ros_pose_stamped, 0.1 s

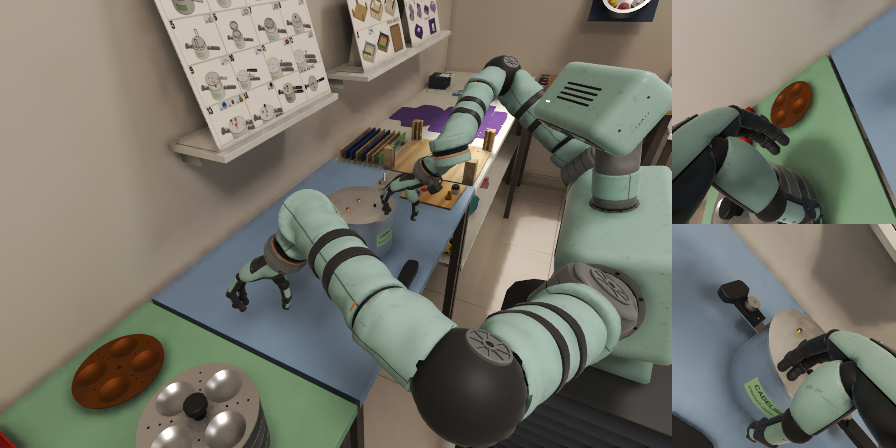R 472 -32 176, 1 0 -100, 100 -1 1, 54, tips 12 6 105, 18 73 105, 3 73 105. L 542 385 217, 0 1 -100, -91 -41 0, 59, tips 12 -4 104, 18 -75 105, 3 -76 105. Base. Camera 180 709 685, 45 -70 -56, -86 -51 -5
right_pose: {position: {x: 0.4715, y: -0.0323, z: 0.1757}, orientation: {x: 0.709, y: 0.705, z: 0.002, w: 0.002}}
right_gripper: {position: 0.0539}
right_thumb: {thumb_x: 0.0124, thumb_y: 0.0061, thumb_z: 0.1047}
right_index: {index_x: 0.0179, index_y: 0.0726, index_z: 0.1054}
right_middle: {middle_x: 0.0033, middle_y: 0.0726, middle_z: 0.1051}
left_pose: {position: {x: 0.5418, y: 0.3849, z: 0.2172}, orientation: {x: -0.841, y: 0.541, z: 0.001, w: 0.003}}
left_gripper: {position: 0.0592}
left_thumb: {thumb_x: 0.0125, thumb_y: -0.0037, thumb_z: 0.1041}
left_index: {index_x: 0.0180, index_y: -0.0755, index_z: 0.1053}
left_middle: {middle_x: 0.0033, middle_y: -0.0756, middle_z: 0.1050}
base: {forward: 0.0000, left: 0.0000, turn_left: 0.000}

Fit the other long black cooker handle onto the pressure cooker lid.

right_pose: {position: {x: 0.4489, y: -0.0049, z: 0.1393}, orientation: {x: 0.700, y: 0.714, z: 0.001, w: -0.002}}
right_thumb: {thumb_x: 0.0125, thumb_y: 0.0057, thumb_z: 0.1047}
right_index: {index_x: 0.0178, index_y: 0.0728, index_z: 0.1054}
right_middle: {middle_x: 0.0033, middle_y: 0.0722, middle_z: 0.1052}
left_pose: {position: {x: 0.5419, y: 0.3851, z: 0.2171}, orientation: {x: -0.841, y: 0.541, z: 0.001, w: 0.003}}
left_gripper: {position: 0.0593}
left_thumb: {thumb_x: 0.0124, thumb_y: -0.0034, thumb_z: 0.1041}
left_index: {index_x: 0.0179, index_y: -0.0756, index_z: 0.1053}
left_middle: {middle_x: 0.0033, middle_y: -0.0758, middle_z: 0.1050}
base: {forward: -0.0001, left: -0.0001, turn_left: 0.000}
